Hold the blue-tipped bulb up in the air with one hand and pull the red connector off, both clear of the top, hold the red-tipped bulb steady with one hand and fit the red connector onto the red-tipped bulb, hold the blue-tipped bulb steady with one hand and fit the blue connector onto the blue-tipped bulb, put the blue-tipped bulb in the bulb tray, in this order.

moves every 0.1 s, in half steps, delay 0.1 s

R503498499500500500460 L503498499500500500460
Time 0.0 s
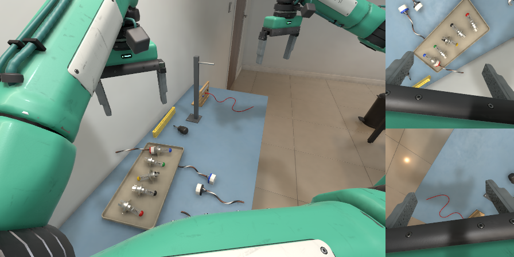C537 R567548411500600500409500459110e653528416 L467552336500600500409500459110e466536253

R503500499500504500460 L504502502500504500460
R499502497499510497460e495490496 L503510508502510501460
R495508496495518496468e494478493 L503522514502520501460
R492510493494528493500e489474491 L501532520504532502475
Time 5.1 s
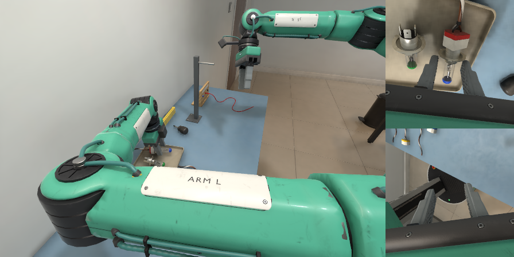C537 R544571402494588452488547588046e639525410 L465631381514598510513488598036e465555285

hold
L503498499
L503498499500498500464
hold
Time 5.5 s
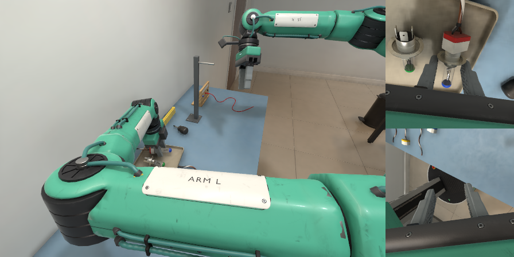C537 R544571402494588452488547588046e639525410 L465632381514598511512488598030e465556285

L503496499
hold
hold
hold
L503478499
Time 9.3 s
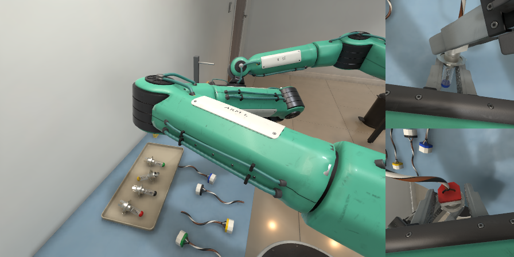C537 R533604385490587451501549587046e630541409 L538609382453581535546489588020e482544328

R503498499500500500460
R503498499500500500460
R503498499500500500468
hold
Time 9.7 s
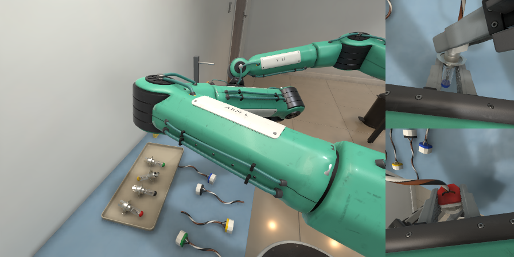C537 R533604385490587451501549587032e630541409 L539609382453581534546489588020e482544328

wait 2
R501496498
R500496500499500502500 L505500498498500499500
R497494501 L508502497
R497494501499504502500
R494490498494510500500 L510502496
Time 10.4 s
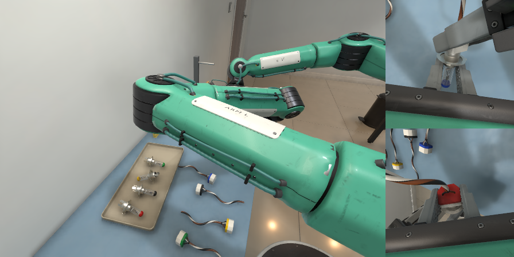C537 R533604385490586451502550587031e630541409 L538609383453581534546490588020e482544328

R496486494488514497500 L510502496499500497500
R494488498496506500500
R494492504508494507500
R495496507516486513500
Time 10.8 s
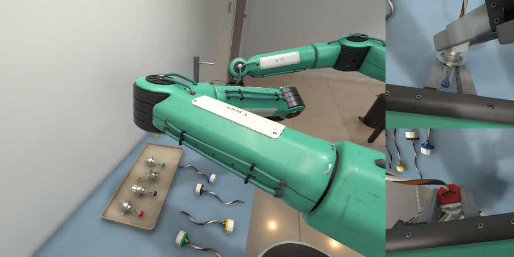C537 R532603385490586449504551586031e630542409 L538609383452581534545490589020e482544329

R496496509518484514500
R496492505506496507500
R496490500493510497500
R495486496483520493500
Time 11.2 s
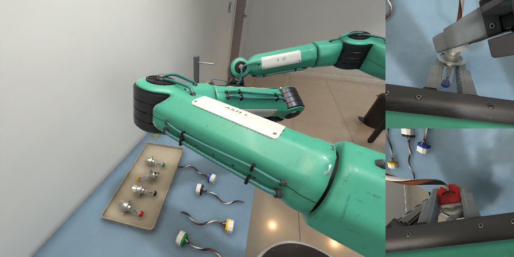C537 R532604385490587452499548588031e630541409 L539609383453581534546490588020e482544329

R494486493483520495500
R496488498495506502500
R497492503508492507500
R495494507517484511500e492484494
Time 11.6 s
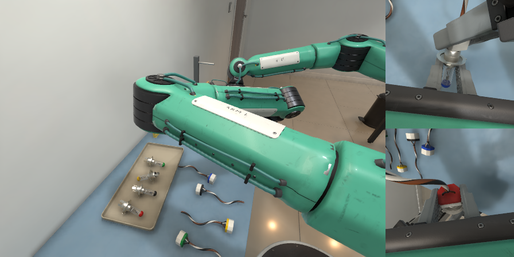C537 R532603385490586450504551586031e630542409 L539609383452581534545490589020e482544329

R494496508519484512500e493484495
R495492507506496507500e499492497
R497490501490512498500
R496488498483520493500
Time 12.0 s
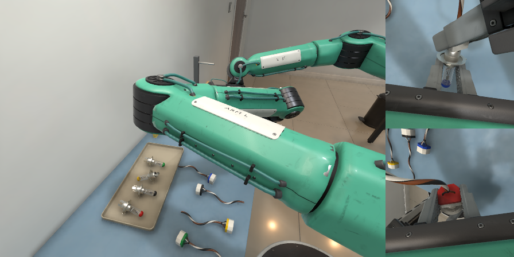C537 R532603385490587452499548588031e629540408 L539609383453581534546490588020e482544329

R495486496483518493500
R494488498496506500500
R495492502510492508500
R495494507518484514500
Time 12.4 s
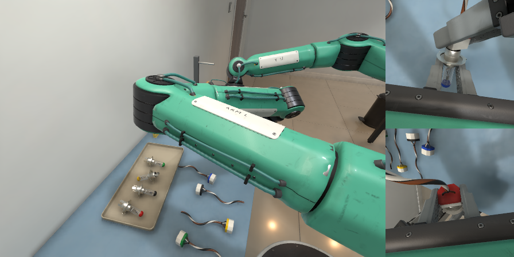C537 R532603385490586450504551586031e629541408 L538609382452581534545489589020e482544329

R496496509516484513500
R497494507504498506500
R497490503492510499500
R496490500491512496500
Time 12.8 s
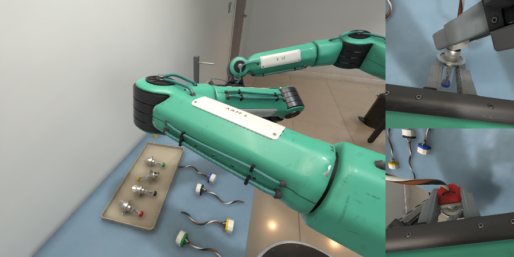C537 R532603385490587452499548588031e629540408 L539609383453581534546490588020e482544329

hold
hold
hold
R498490499494508500500
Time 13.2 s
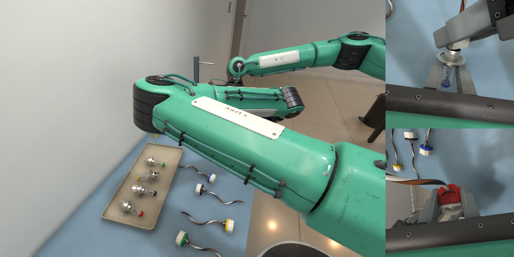C537 R532603385490587451502549587031e629541408 L539609382453581534545489589020e482544328

R497488497490512498500 L510502496
R496490500497504501500
R497492503508492507500
R495494507513488510500
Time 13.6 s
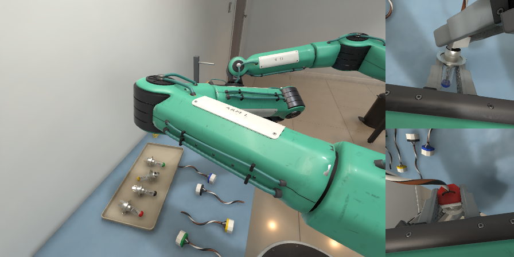C537 R531603385490586450503551586031e629541408 L539609382453581534545490589020e482544329

R497494507513490510500
R498494504503498503500
R502496496493506497500
R502496496
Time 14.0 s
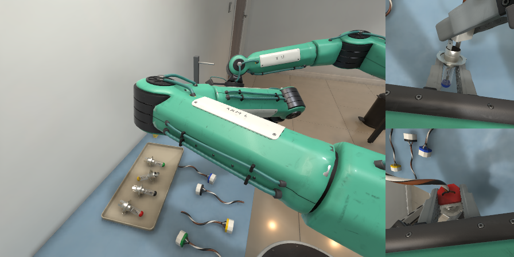C537 R531602386489587452500548588031e629540408 L540609382454582534546490588020e482545329

hold
R503496499500502500500
hold
hold
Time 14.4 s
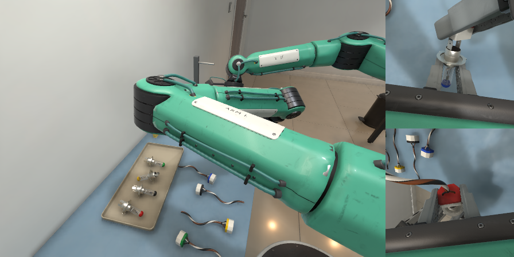C537 R530602386488587451502549587031e629540408 L540609382454582534546490588020e482545329

R491490505
R481480509498498504500
R484476513493494512500
R498476516488492523500
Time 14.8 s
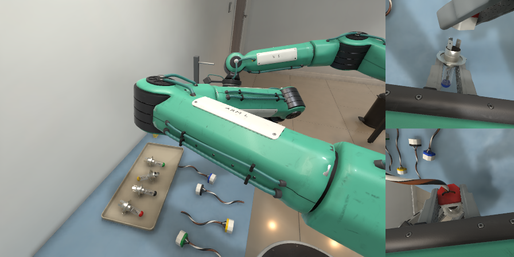C537 R527599388487585449498551586031e627541407 L539609382454582534546490588020e482544329

R511480520483492530500
R519484517483492532500
R521486513483490532500
R519484512483490530500 L501498498
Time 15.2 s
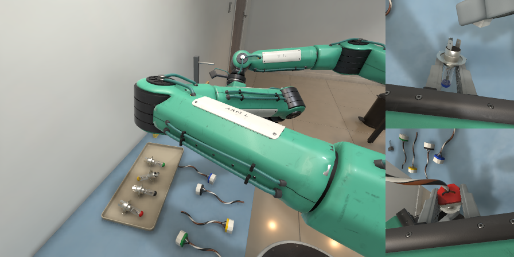C537 R530595391472574439481558579031e637549413 L540609382454582534546490588020e482545329

R521484513482490529500 L493504495
R521484513481490531500 L479510494499498497500
R522486515483490532500 L448510496497494492500
R523486514483490530500 L416508498496490488500
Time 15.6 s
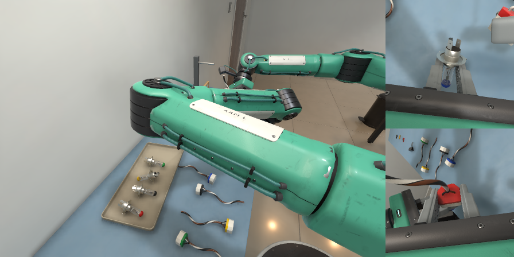C537 R534593395463558428462561569031e645558415 L534611382455583532544490589020e479545323

R521484513483490530500 L398508497497490486500
R519484512484490528500e516538498 L394508495496490488500e456498406
R518488509486492523500 L395506498496490488500e466494415
R513492505491494516500 L398506501496490488500
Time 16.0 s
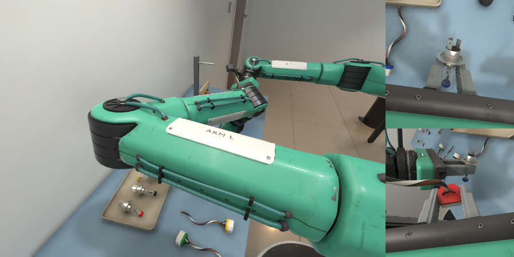C537 R538590397458542420446559560031e650566416 L512613381461588526536488593020e469545304

R508496501 L397508499496488488500
L395506498496488488500
L395506498496490488500
L399506500496490488500
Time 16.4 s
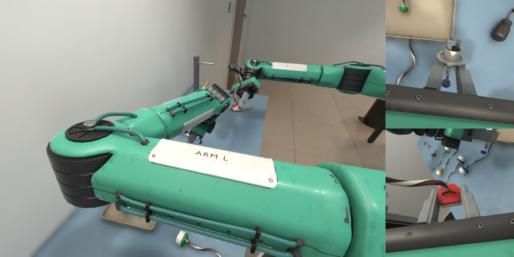C537 R538590398458540419443558558031e651568415 L490615381468593520527488595020e465546290

L399506500496490488500
L400508500498490488500e497498475
L414524499497490490500
L432544498499492493500
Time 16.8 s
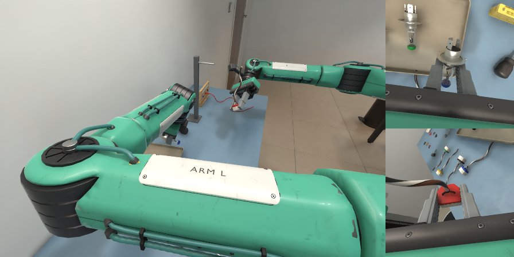C537 R538590398458540419443558558031e651568415 L469619381476596516519488597020e464547284

L463562500
L487566499
L503550499500500500500
L505528498500500500516
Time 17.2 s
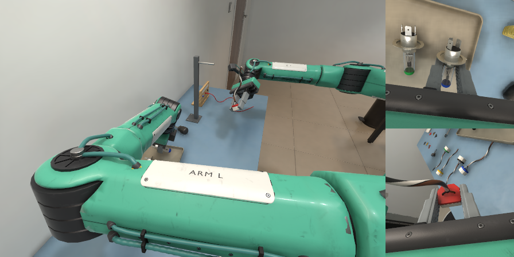C537 R538590398458540419443558558031e651568415 L464632381477596515517489598020e465552285

L503510499
L503502499
hold
hold
hold
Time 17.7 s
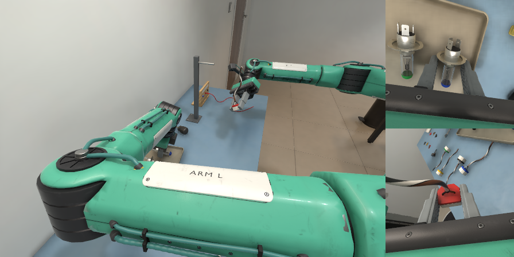C537 R538590398458540419443558558031e651568415 L464633381477596515517489598036e465552285

R505494498496498505500 L506480496
R508490497494496510500 L510458491
R513484495490494520500 L513430484
R518478494485492526500 L510416470497502501500e495470470
R522474494481490531500 L499436439496504500500e496478442
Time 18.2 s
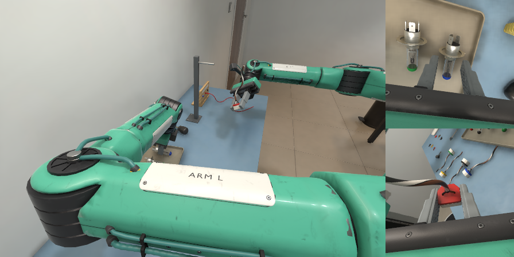C537 R540588397457531415436555553031e652573415 L466623379477596515517489598036e464548280

R521476496483490532500 L486470408496508500500e496490414
R519478495483490532500 L478496391493508501500
R520474493483490532500 L474500390493508501500
R524476495481490531500 L476502391493508501500
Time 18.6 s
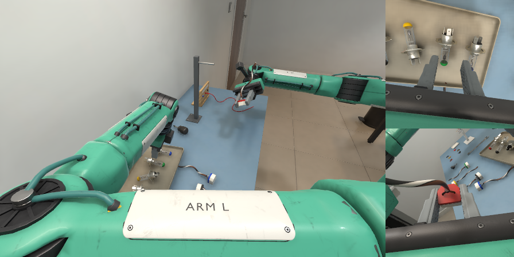C537 R543583396459510409421545541031e653581412 L462618360477596513523492597036e464547260

R524476495481490531500 L478502391494510500500
R524476495483488530500 L478502390494510500500
R521476496484490528500 L476502391493508501500
R517480496486492523500 L475502392493508501500
